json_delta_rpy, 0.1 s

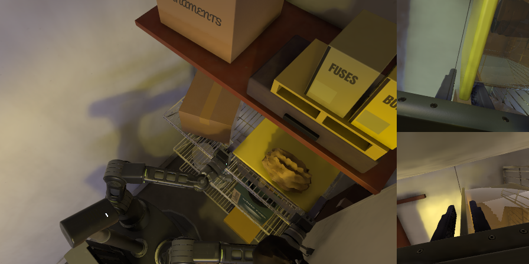R 610 -485 1255, 100 0 0, 0 0 -100, 28. L 611 -96 1255, 100 0 0, 0 0 -100, 28. Camera 137 -350 2322, 31 35 -88, 69 -72 -4

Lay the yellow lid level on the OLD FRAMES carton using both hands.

{"right": {"grip": 0.07}, "left": {"position": {"x": -0.4, "y": -0.2, "z": 0.1}, "grip": 0.07}}
